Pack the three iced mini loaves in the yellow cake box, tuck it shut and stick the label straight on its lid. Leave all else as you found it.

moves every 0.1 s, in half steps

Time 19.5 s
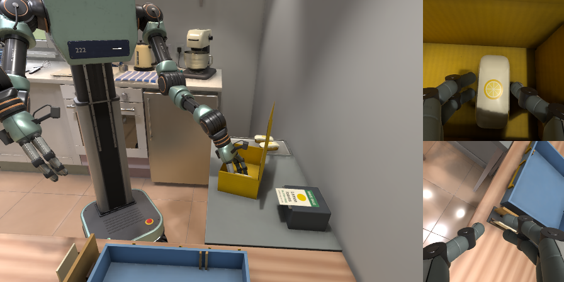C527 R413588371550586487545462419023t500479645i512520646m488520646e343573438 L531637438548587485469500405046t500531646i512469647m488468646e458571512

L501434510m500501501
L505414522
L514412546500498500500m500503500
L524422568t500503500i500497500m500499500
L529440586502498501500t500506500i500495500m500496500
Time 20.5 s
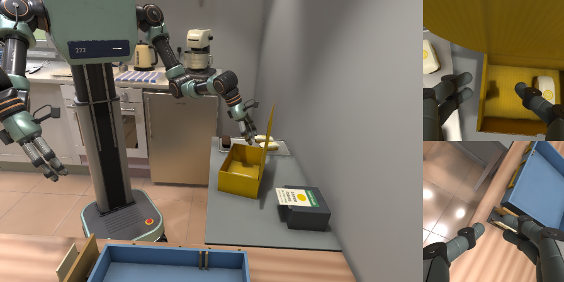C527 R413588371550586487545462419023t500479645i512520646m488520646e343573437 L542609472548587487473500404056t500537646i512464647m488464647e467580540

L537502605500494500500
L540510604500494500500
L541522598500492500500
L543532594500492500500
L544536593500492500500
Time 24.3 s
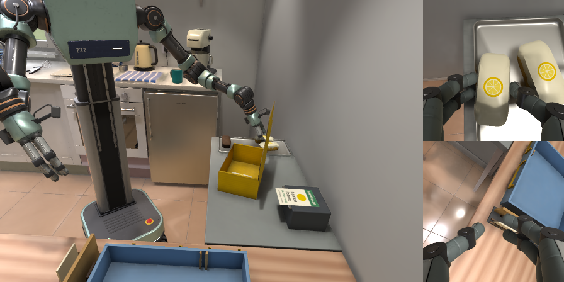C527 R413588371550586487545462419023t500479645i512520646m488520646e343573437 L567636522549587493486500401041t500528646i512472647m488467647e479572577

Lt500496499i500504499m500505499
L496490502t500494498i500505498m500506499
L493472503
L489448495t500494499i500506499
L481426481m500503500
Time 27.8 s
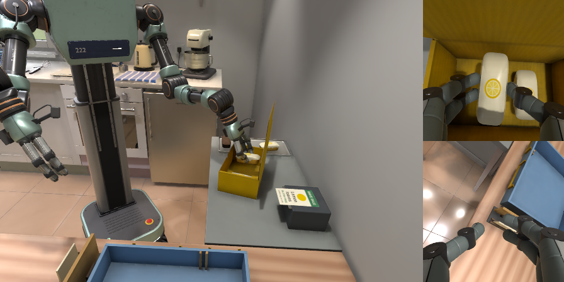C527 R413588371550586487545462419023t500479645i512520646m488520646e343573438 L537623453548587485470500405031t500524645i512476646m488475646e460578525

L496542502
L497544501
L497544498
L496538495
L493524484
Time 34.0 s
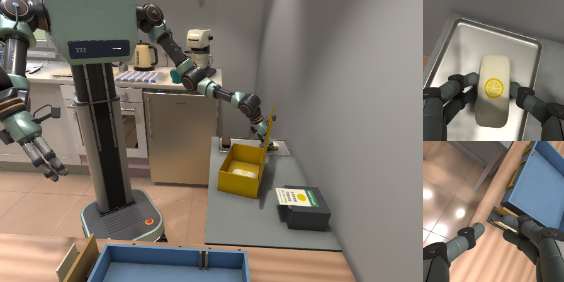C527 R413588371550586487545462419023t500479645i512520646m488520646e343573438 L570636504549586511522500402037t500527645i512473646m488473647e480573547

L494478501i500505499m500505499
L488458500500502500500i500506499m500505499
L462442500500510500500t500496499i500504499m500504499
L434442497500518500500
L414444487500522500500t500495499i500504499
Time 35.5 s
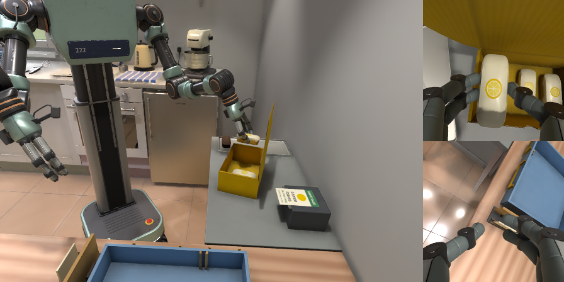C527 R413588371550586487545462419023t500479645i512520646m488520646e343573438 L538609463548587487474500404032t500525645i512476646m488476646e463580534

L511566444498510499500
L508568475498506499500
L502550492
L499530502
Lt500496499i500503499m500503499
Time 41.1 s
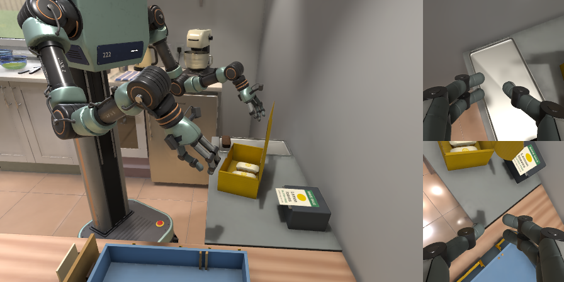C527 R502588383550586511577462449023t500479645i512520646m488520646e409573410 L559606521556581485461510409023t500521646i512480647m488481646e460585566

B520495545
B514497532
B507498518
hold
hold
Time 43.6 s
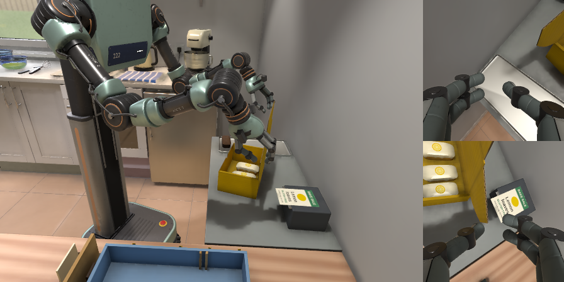C527 R536590399548586518583461460023t500479645i512520646m488520646e439567418 L563593512552579467423528443023t500521646i512480647m488481646e467583558

L505472454506538490500
L503474453506536490500
L503478453507536493500
L503482453507538493500
L501490452507538493500
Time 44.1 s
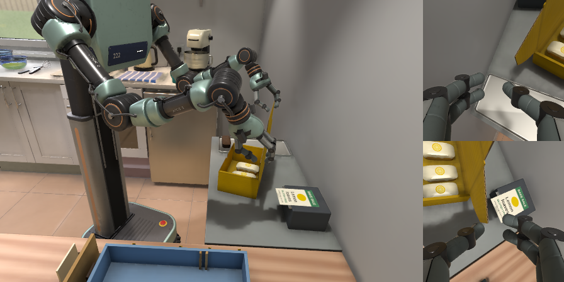C527 R536590399548586518583461460023t500479645i512520646m488520646e439567418 L565587499545577456411537473023t500521646i512480647m488481646e473579550

L499496452506538494500
L496504453507538497500
L494510456506536499500
L494514464504530500500
L494512475502520501500
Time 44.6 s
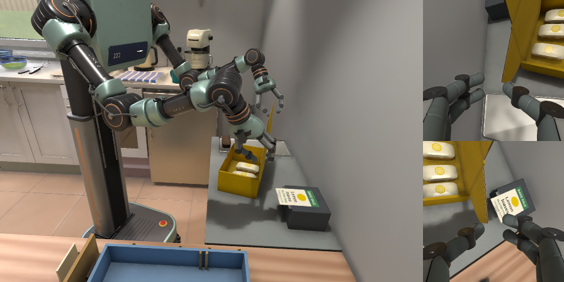C527 R536590399548586518583461460023t500479645i512520646m488520646e439567418 L564589487532579447408540504023t500521646i512480647m488481646e477575543

L496506488502510501500
L497502498500504500500
hold
hold
hold
L497498501
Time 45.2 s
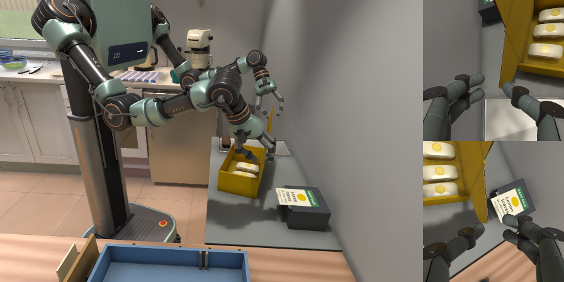C527 R536590399548586518583461460023t500479645i512520646m488520646e439567418 L564590485529579446409540509023t500521646i512480647m488481646e478574543

R500504504 L496504500
R500516512500502500500 L493514496501498503500
R500526516 L492524490
R500532516 L492528486500498500500
R502536515 L491530485
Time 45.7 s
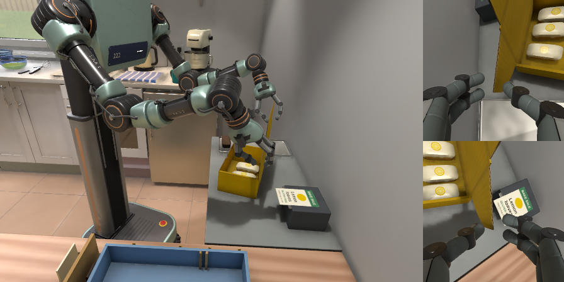C527 R536594401548586517583462459023t500479645i512520646m488520646e438569420 L563594484528580447408538508023t500521646i512480647m488481646e476575541

R501536514 L494526487
R501536514t500504500i500496500m500496500 L494520491t500494500i500506500m500504501
R502530513
R501520510t500504500 Lt500494500i500506500m500504501
R500510504t500504500i500496500m500496500 Lt500494500i500506500m500506500
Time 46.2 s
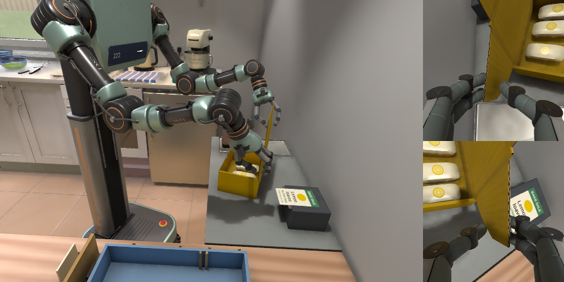C527 R537603404548586517583462459016t500483645i512516646m488516646e437571423 L562599482529579447408539508014t500515646i512485647m488484647e474576540

Rt500504500i500496500m500496500 L497498501t500494500i500506500m500506500
Rt500504500i500496500m500496500 L498498499t500494500i500506500m500507500
Rt500504500i500496500m500496500 Lt500494500i500506500m500506500
Rt500504500i500496500m500496500 Lt500495500i500506500m500507500
Rt500504500i500496500m500496500 Lt500497499i500503499m500503499
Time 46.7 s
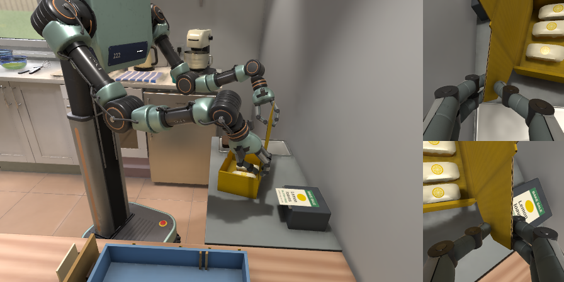C527 R538604404548586517583462459006t500488645i512512646m488512646e437571423 L562599481529579447408539508001t500509646i512491648m488491648e474576540

Rt500504500i500496500m500496500 Lt500495497i500505497m500505497
Rt500504500i500496500m500496500 Lt500493495i500506496
Rt500499500i500495500m500498500 Lt500491496i500507497m500506497
Rt500503499i500498499m500498499
R496498502501504503500t500506497i500497498m500496498 L496496502501498503500
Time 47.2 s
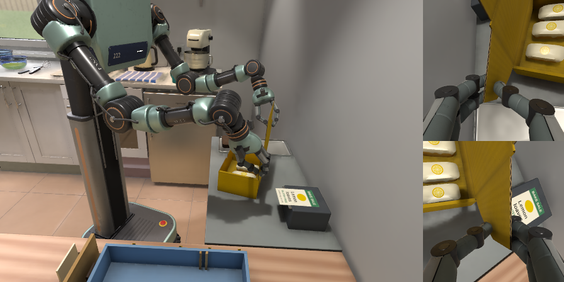C527 R538604404548586517583462459000t500490646i512508647m488508647e437571423 L562599481529580447408539508000t500508646i512492647m488492647e474576540

R492498505501510506500t500508497 L493496503501492506500
R489498507504518509500i500496498m500495498 L489496503503484511500
R486498508508526514500 L482496503504476517500
R482496510510530518500 L479494504502472520500
R483496513512532519500 L478496501501472522500
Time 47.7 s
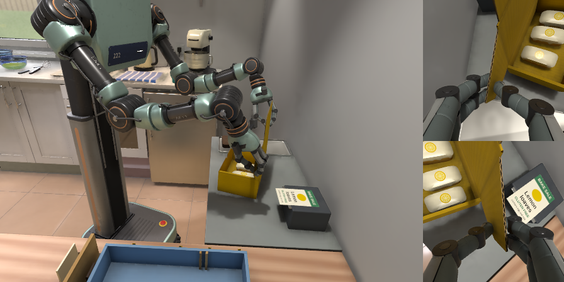C527 R535604406542590514578472444000t500492645i512508646m488508646e438571426 L559599482527584453404528494000t500508646i512493647m488492647e473576537

R484496514512534519500 L479498499500472523500
R484496514513534517500 L478496498499470525500
R485496517516534517500 L477496495497470524500
R485498517517532515500 L478496494494472522500
R487498518518532513500 L478496494492472521500
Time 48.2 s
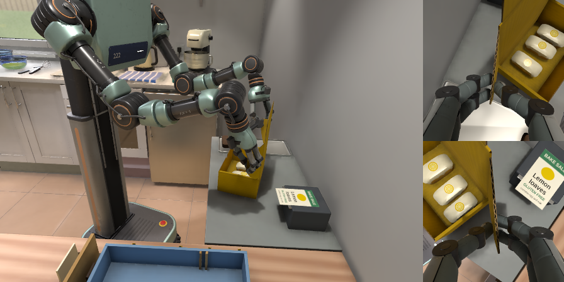C527 R531604409531594515558493419000t500492645i512507646m488508646e440570428 L554599481521588457406506466000t500508646i512493647m488492647e472576534

R487498518519532511500 L478498494491472523500
R489498519520532510500 L479498492489472522500
R490498517520534510500 L480498490489470522500
R490498517521534508500 L481498489489472519500
R491498518522532506500 L481498489487472518500
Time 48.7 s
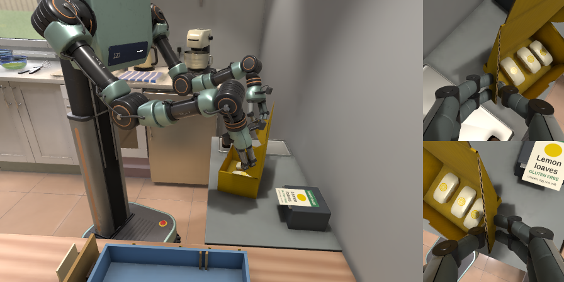C527 R529604414529593522531513406000t500492645i512507646m488508646e440570428 L549599479516587454418485444000t500508646i512493647m488493646e471576533

R493500519521532504500 L482498487483472516500
R495500520522534502500 L484498488483472516500
R495500520521534501500 L483500485481472516500t500496498i500503499m500502499
R496500521516536500500 L484498483477474514500t500499500i500501500m500500501
R498500522511536497500 L484498483474476515500t500501500i500499500m500498500
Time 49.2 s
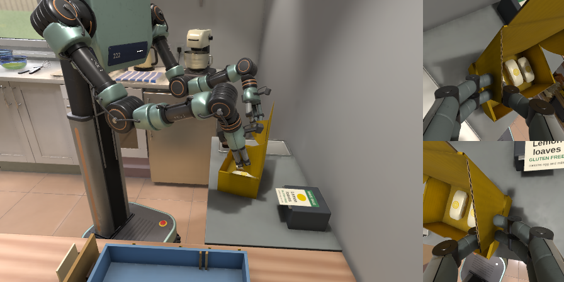C527 R528604419535589528502529404000t500492646i512507646m488508646e436574429 L545599475517581443438464431001t500510647i512492647m488492647e467579535

R497500524506536494500 L484498483470480514500t500502499i500497500m500497500
R496502521501534491500 L483498482467484512500t500503499i500497500m500496500
R498502522499534490500 L483498482463486510500t500507499i500493500m500492500
R498502518499528490500 L485498486467488508500t500511499i500489499m500488500
R499502513501522491500 L487498490475490506500t500511499i500490499m500491500
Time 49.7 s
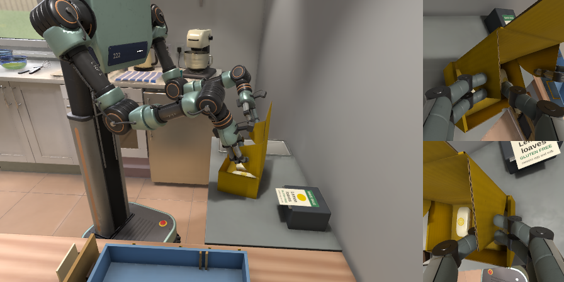C527 R528605424548586517477531408000t500492646i512508646m488507646e429580439 L542598470519564425452440437021t500519646i512482647m488482647e460584541

R499500506500514493500 L493498493485494502500t500505500i500492499m500496500
Li500495499
Lt500498500i500501500
hold
Li500504501
hold
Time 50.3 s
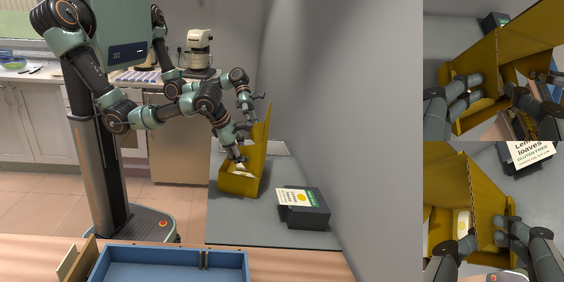C527 R528605424551585515474531409000t500491646i512507646m488507646e427581441 L542598470520560423453436439025t500521646i512479647m488480647e458585542

hold
R499500502 L497500498
hold
Rt500508496i500497499m500497499 Li500502499
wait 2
R496502502499500494500 L496500500498498499500
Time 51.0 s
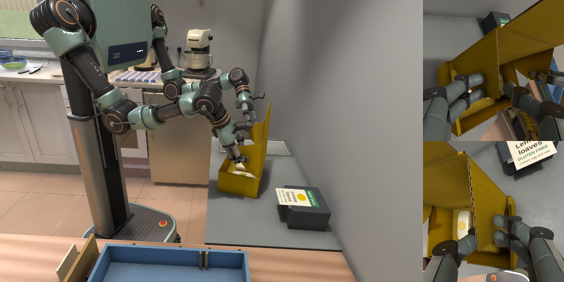C527 R528605424551585514474531409000t500492646i512508646m488507646e427581442 L541598470520560423453436439025t500521646i512479647m488480647e458585542

R493504503497500486500 L491502499
R488510504496500476500 L485506502498500496500
R485512505494498468500 L483508504496500495500
R484514507494498464500 L482512506496500495500i500502500
R485516505492498463500 L483512504497498493500
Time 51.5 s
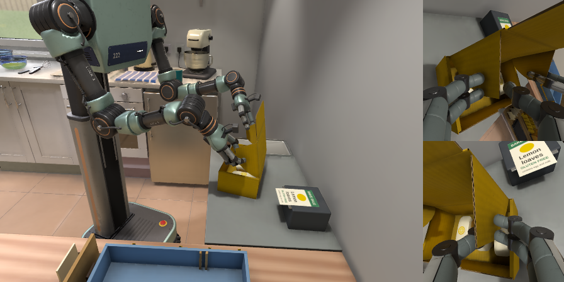C527 R526608425570571511482532407000t500492646i512508646m488507645e415587446 L538601470522558421452436440024t500521646i512480646m488480647e454587543

R486516503490498463500 L483512504497500493500
R486518503485498463500m500498500 L483514504497502493500
R487518502485498463500 L487516506497504493500
R489518503485498463500 L487516506497504493500
R487518502482498463500 L489516507497506493500
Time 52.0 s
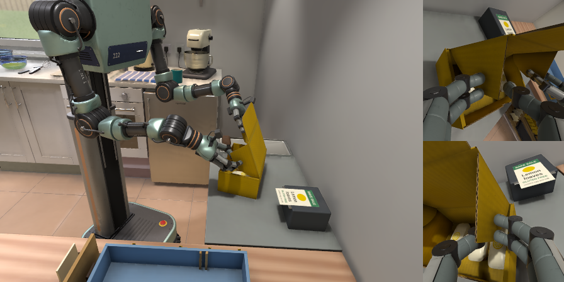C527 R523612426588547506493524403000t500491646i512509647m488507645e399591451 L535605472524554419447438442024t500521646i512481646m488480647e448589546

R487518502481498462500 L489516507498508492500
R490516501482498463500i500495498m500500501 L489518510500508493500
R489518498481498465500 L489518510502510492500i500499500
R491514495483498471500 L493510507504510493500
R493512496483496473500 L496506507505512496500
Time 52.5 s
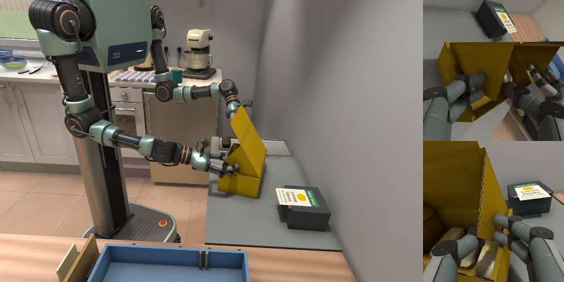C527 R521616425597523502500511401000t500491646i512508647m488506645e390591452 L533609474521554418439442446024t500521646i512480647m488480647e447589549

R495510497486496477500 L499504506505512496500
R495510497488494481500 L500502507507512497500
R496508495491494485500 L501498506507510497500
Li500501500
L500498500
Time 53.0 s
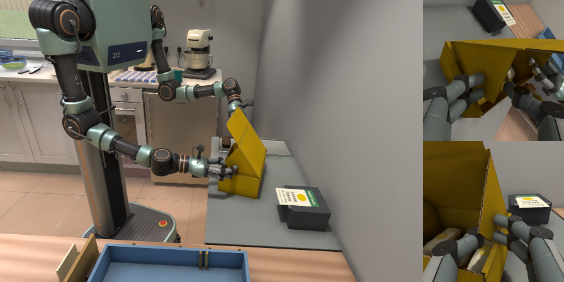C527 R521617424599509504504502400000t500491646i512508646m488505645e390592448 L533609475515557419433446449025t500521646i512480647m488480647e451589550

Rm500502502
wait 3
L499498497
hold
hold
L499496497
L501482506
L504466517501504498500
L508462521504512490500
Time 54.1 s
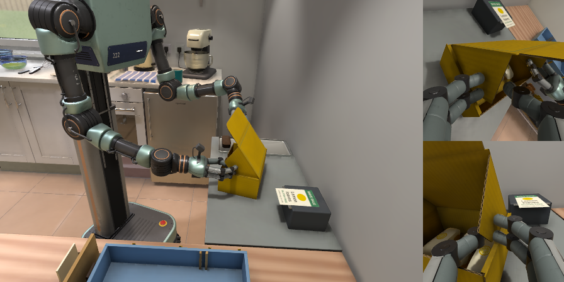C527 R520617424599509504504502400000t500491646i512508646m488505645e390592448 L533606476515557419433446449024t500521646i512480647m488480647e452588551

L508466521503522483500t500504500i500496500m500496500
L507470519504528479500t500512500i500487500m500488500
L507468519503530476500t500520500i500479500m500480500
L507466519503530476500t500519500i500481500m500481500
L508466521503530476500i500487500
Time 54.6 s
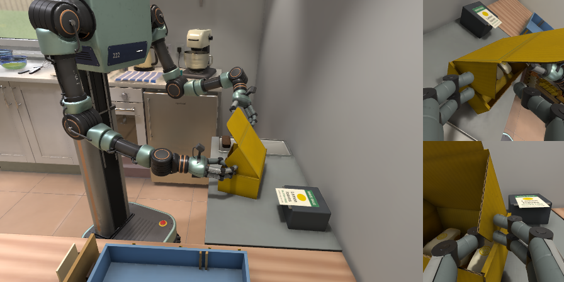C527 R521617424599509504504502400000t500491646i512508646m488505645e390592448 L536598482507557418414461466058t500538646i512463647m488464647e460586556

L510468522503530476500
L514466523503530476500
L520462521505530477500
L528458519505530477500
L533452499505530477500
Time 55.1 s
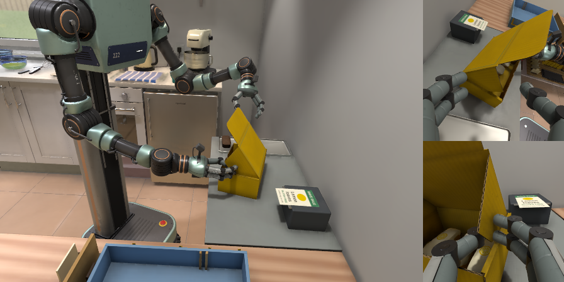C527 R521617424599509504504502400000t500491646i512508646m488505645e390592448 L539590487498559419403480487069t500544646i512457647m488458647e471580560

L533446480503530476500
L526446462503530476500
L517452454505528477500
L509460447505528477500
L503464441503530476500
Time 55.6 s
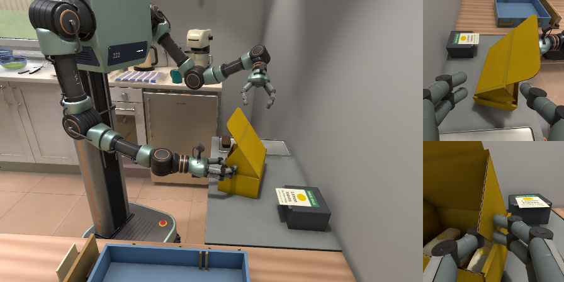C527 R521617424599509504504502400000t500491646i512508646m488505645e390592448 L546578481490563423401500513070t500544646i512457647m488458647e483571548

L496474434503530476500
L489484434505528477500
L478500444505526477500
Ri500495498 L470512458503524480500
L467524482502516489500
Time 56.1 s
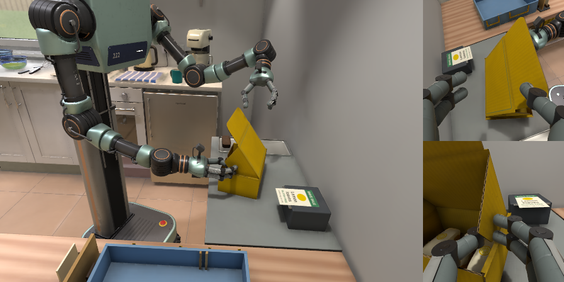C527 R521617424599509504504502400000t500491646i512508646m488505645e390592448 L543574466485568428409519538070t500544646i512457647m488458647e484566533

L468526499502508497500
L474530508501502506500
L476536509504500512500
L481542505505500515500
L483544504507500516500
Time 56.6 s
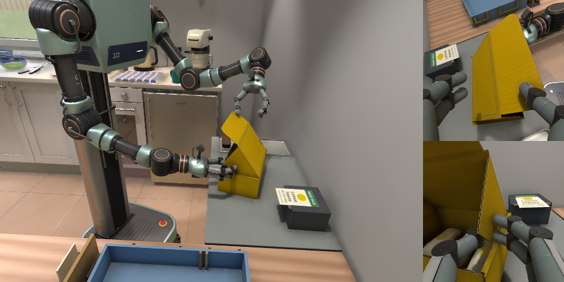C527 R521617424599509504504502400000t500491646i512507646m488505645e390592448 L536582466479569431411516543068t500543646i512457647m488458647e479570534

L489546503506500518500
L494546501506500518500
L501546498504500517500t500502500
L507546497505500515500t500503500
L512544496505500515500
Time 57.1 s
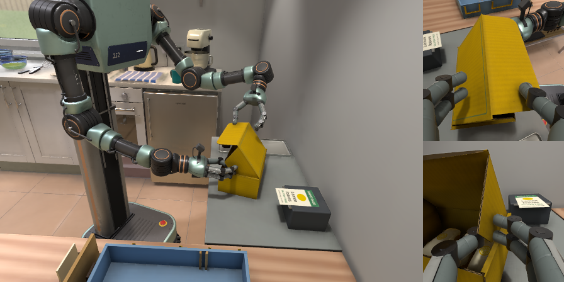C527 R521617424599509504504502400000t500491646i512507646m488505645e390592448 L535595466467568434410499544069t500543645i512457647m488458647e481569534

L518542494506500513500
L520540494505498510500
Rt500507497i500496499 L521534492505498508500
Rt500502499i500499499m500501500 L520528494504500509500
R497500501t500499500i500501500 L515520495503500511500
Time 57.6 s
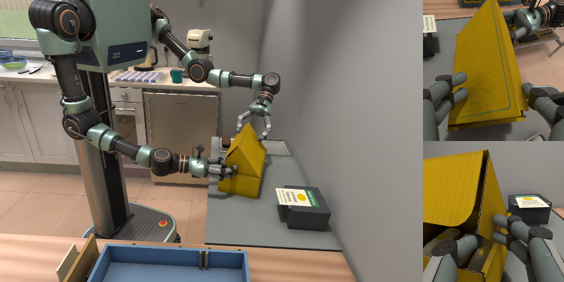C527 R521617424599509504504502400000t500490646i512507646m488505645e390592448 L540604465460566437411487543071t500546645i512457647m488458647e490558531

R497496501t500498500i500502500m500502500 L507512497504500509500t500499500
R497492501t500497500i500504500m500504501 L501506498503500507500
Rt500497499i500505500m500506501 Lt500498500
Rt500493499i500508500m500512502 Lt500497500
R499496502t500495499m500514502
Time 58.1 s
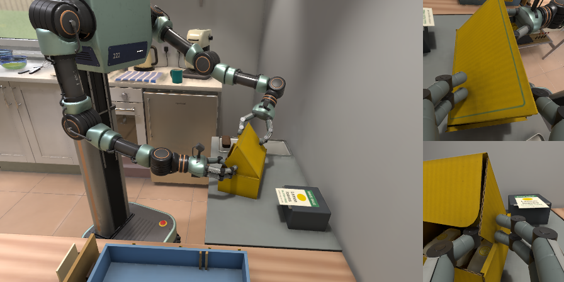C527 R520617424599510504504502400009t500485646i512512646m488510645e389592448 L541606464456565438412481543072t500546645i512457647m488458647e494551530

Rm500509502 L497498501500500500500t500496500
Rm500503501
Rm500499500 Lt500496500
hold
Rt500499500i500502500m500501500 Lt500496500
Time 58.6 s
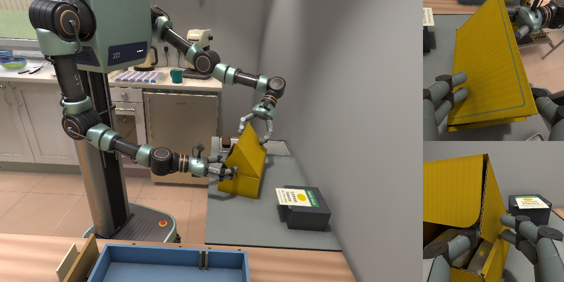C527 R520617424599509505505502400018t500482645i512517646m488518647e390592448 L541606464456565438412481543070t500545645i512457647m488458647e495550530

R485498505m500501500
R465498511
R439498512496498500500
R421496506488496500500
R420496489478492501500 L493500500499500494500
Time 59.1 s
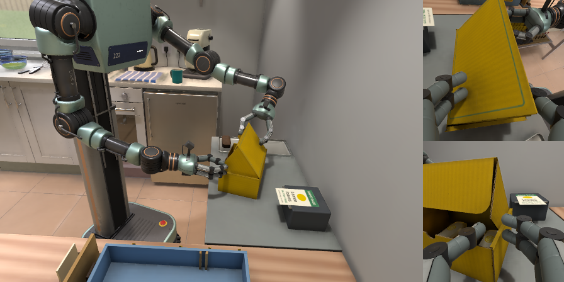C527 R510616426599510506506498400021t500481645i512519646m488519647e379591450 L541606464456565438412481543069t500544645i512457647m488457647e495550530

R433496468469490500500 L490504501497500489500
R451496458463486499500 L486512503494500482500
R468496457463486499500 L483518504491500476500
R490496459462486500500 L482522506492500471500
R507496462462486500500 L481522507490498470500
